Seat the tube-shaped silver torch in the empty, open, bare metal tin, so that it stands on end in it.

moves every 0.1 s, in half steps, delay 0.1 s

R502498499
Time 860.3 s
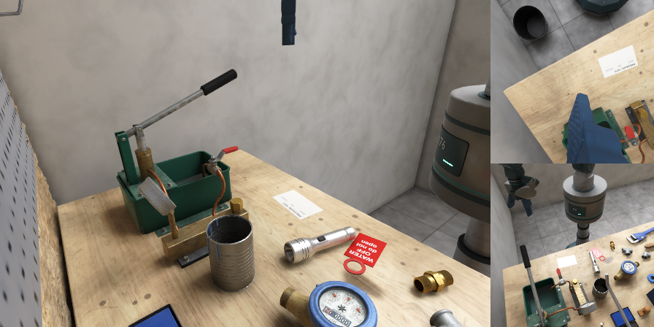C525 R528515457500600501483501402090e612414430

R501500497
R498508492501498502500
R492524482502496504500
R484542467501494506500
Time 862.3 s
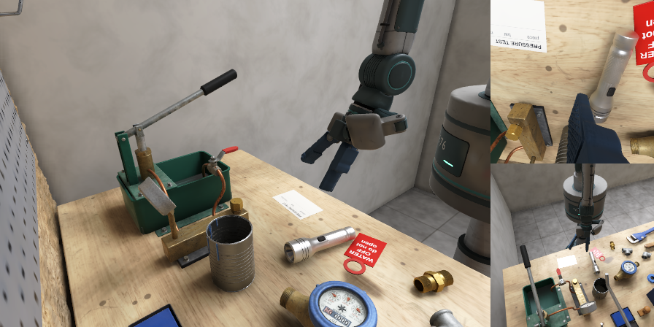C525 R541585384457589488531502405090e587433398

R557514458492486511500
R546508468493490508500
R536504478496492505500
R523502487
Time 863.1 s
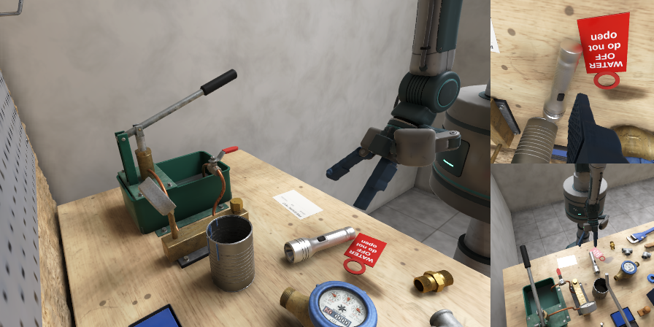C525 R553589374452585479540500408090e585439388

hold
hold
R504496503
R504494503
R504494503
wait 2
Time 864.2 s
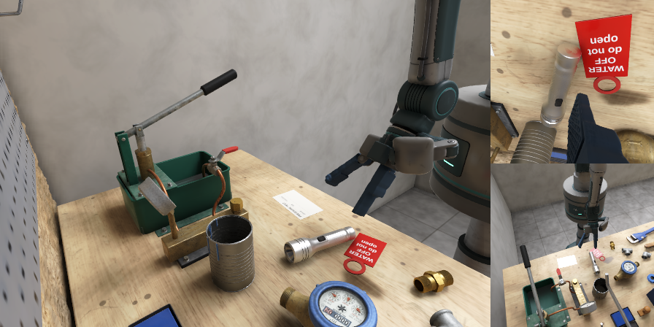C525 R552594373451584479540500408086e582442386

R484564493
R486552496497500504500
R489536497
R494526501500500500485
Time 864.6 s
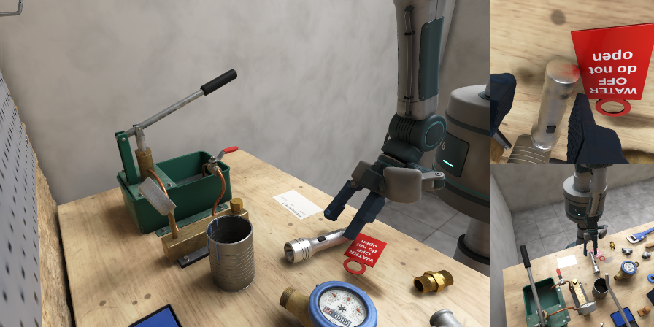C525 R549607371448582476541500409053e573458383

R496512505
R497502506
hold
hold
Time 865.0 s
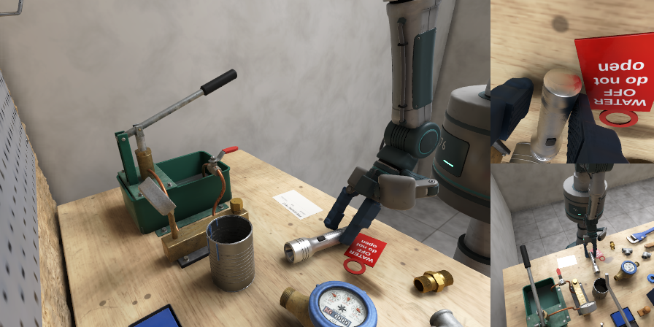C525 R547610372448582477541500409038e571462384

R504498503498500501462
hold
hold
R501498502
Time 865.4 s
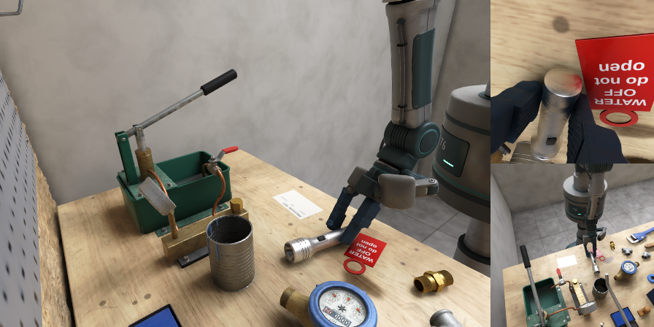C525 R547610372448582476541500409029e571462384

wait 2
R500496504514498504500
R500492509527494508500
R497488515540486510500
R494484526547476511500
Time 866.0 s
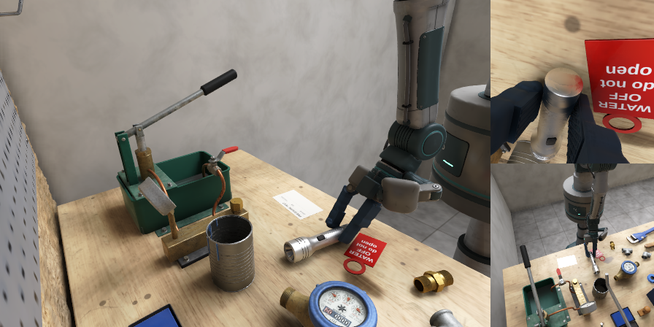C525 R547609373446583485544513411029e573461381

R485480535551468511500
R481476540550460509500
R475472541548454508500
R470468541545450507500
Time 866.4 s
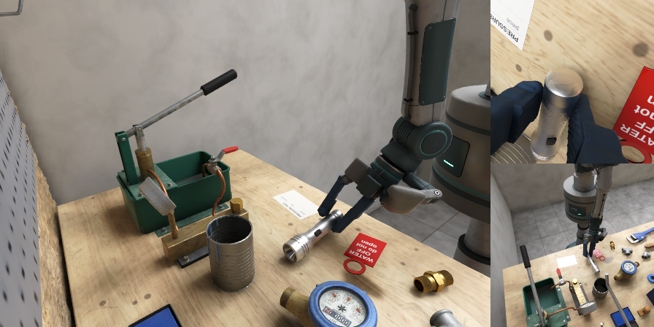C525 R543606380442582500562544436029e576458378

R463462536543448508500
R460454531540446510500
R457440526538444511500
R455428522536444512500
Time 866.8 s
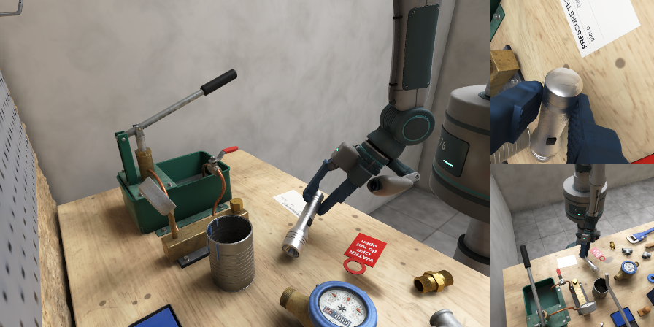C525 R535598387437578501576562480029e575453385

R452420517534444516500
R451416511533444518500
R452412504531444519500
R452410496532444521500
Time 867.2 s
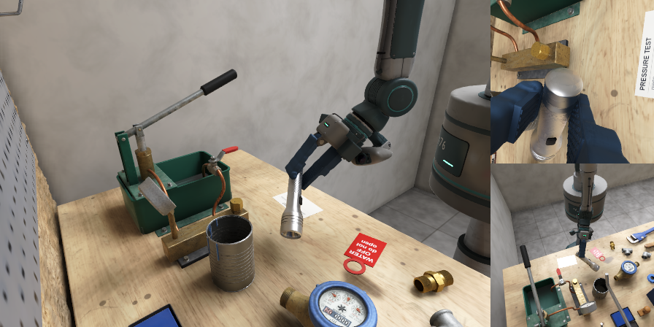C525 R523579390430571491565568534029e582439399

R454410491531446524500
R456412486532446526500
R455412481532446526500
R455416477532448526500
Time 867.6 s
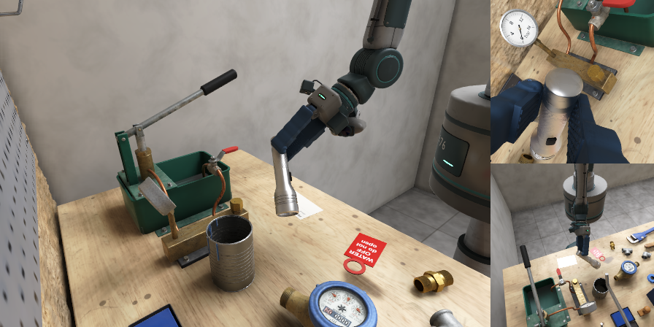C525 R514563388425563480537565567029e587431404

R453422473533448527500
R448432467534448529500
R441450459536450528500
R436468453535450526500
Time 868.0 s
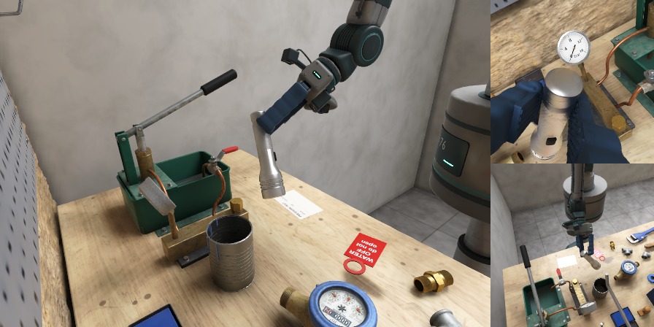C525 R503548381424556466495547588029e593426408

R437486443536450524500
R443496438536450524500
R454498434533454523500
R466496434527460520500
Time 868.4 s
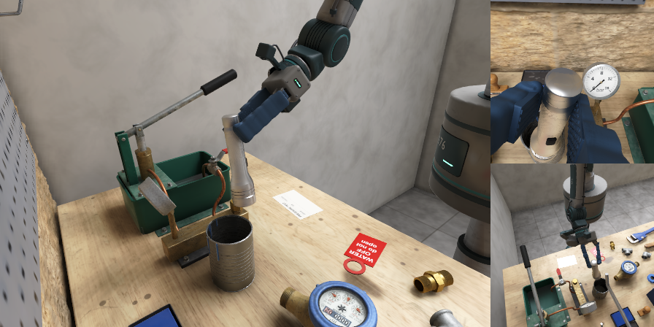C525 R490547369430554454456518588029e588430406

R481496444519470514500
R492498461515480510500
R498496480507490505500
R502496495501496502500
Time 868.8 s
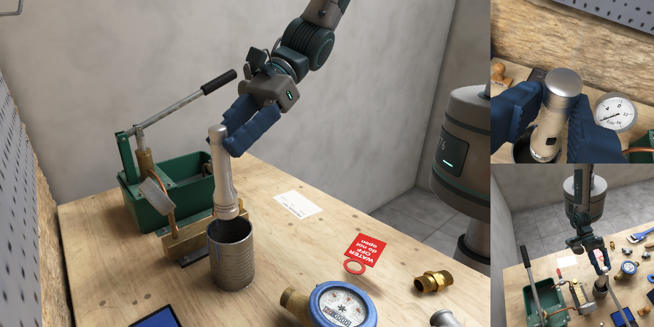C525 R485547358434555448438500578029e585435402

hold
hold
R508516498498500501500
R511538494
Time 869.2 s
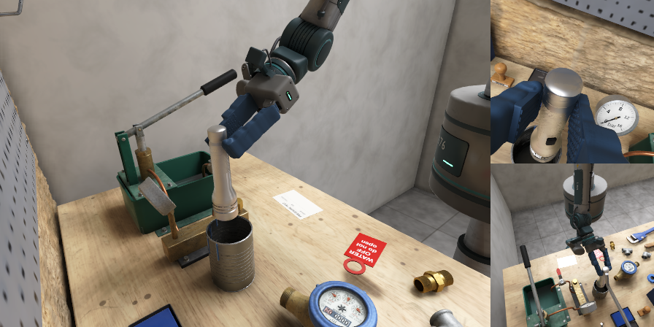C525 R485548358435554447437500578029e584436402

R509560495496498502500
R506570499
R505576502
R504576503
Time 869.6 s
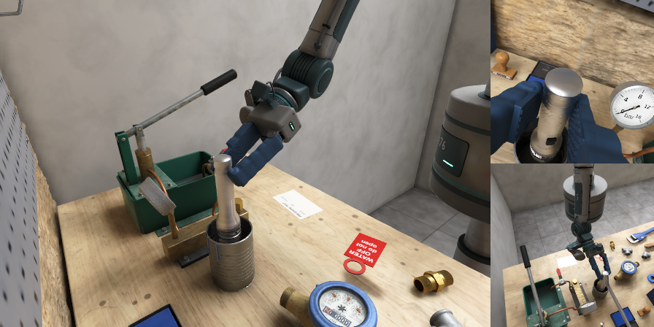C525 R486561357435553446437501577029e578443401

R503572501
R503564501
R504548503
R504534503
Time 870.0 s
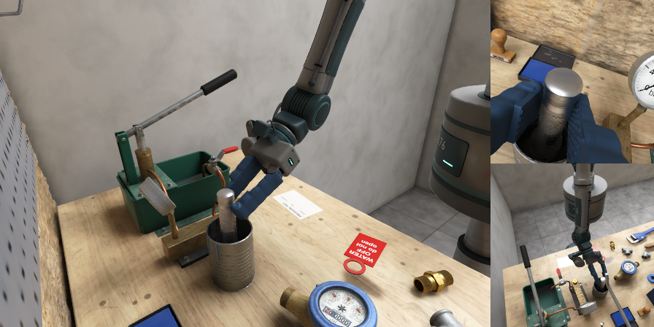C525 R486576356435553446437501577029e571455400

R504522503
R504514503
hold
R505504502
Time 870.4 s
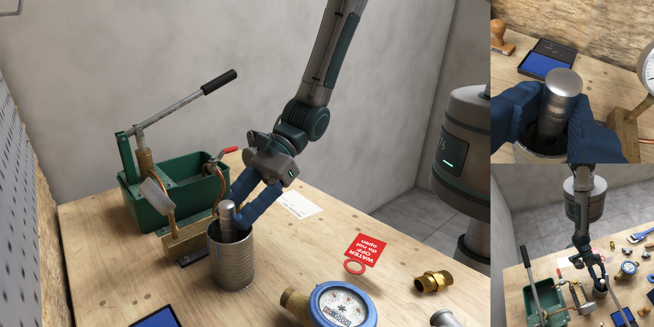C525 R486581357434553446437501577029e568460399

hold
hold
R504504500500500500512
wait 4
R503502501
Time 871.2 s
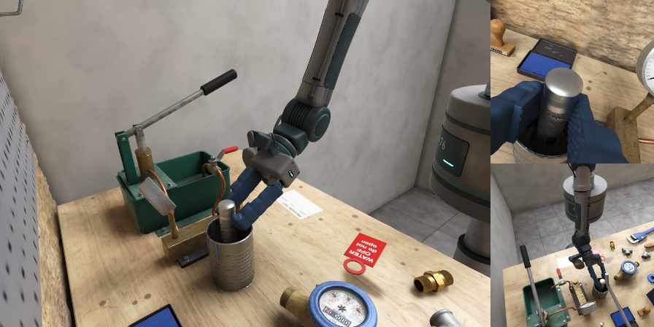C525 R486581357434553446437501578032e568460399

hold
hold
R507488508500500500504
R510474518
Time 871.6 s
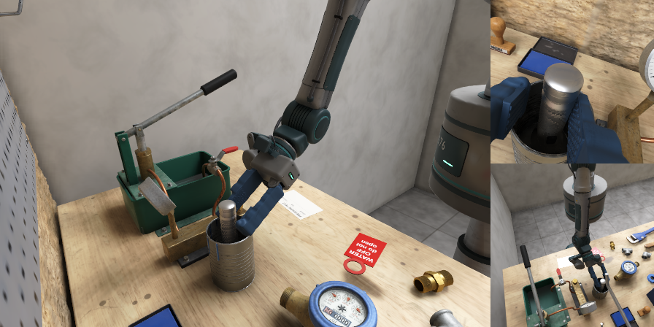C525 R486582356434553446437501578041e568461399

R519456526500500500506
R529444532
R537434534500500500508
R542430539
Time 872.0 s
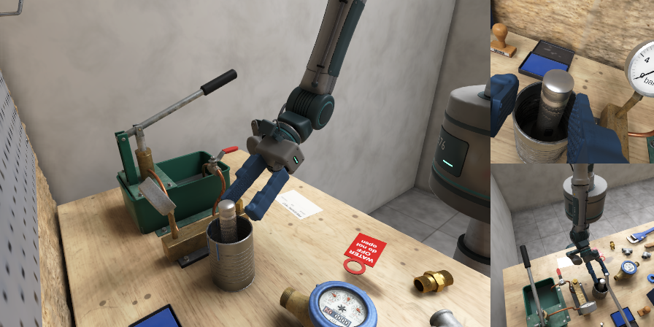C525 R490573362434553446437501578055e573449404

R544432538
R542436534
R534446529
R527458520
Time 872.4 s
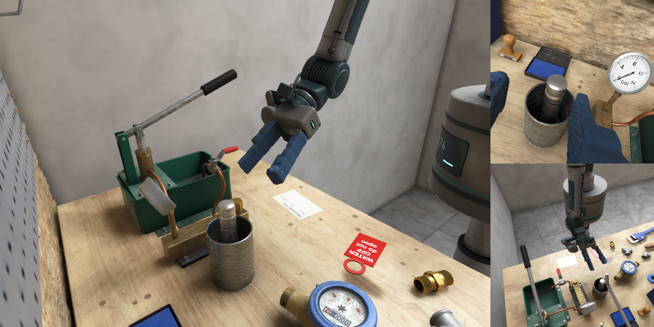C525 R498560368434553446437501578059e580439408

R517474514
hold
hold
hold
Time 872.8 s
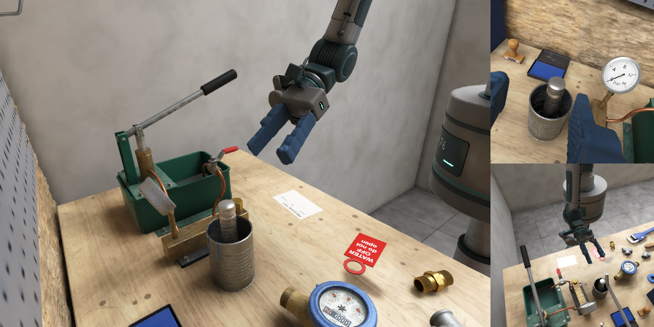C525 R501555371435553446437501578059e584434410

hold
R504496500
hold
hold
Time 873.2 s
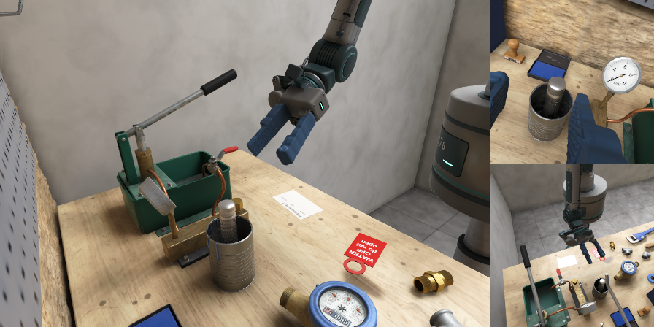C525 R501555371435553446437501578059e584434410

hold
hold
hold
hold
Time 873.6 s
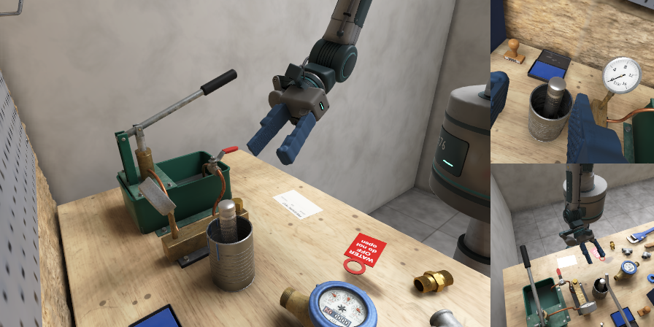C525 R501555371435553446437501578059e584434410

hold
hold
hold
hold
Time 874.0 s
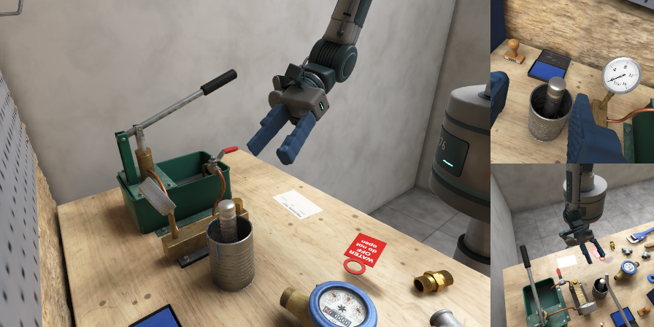C525 R501555371435553446437501578059e584434410

done
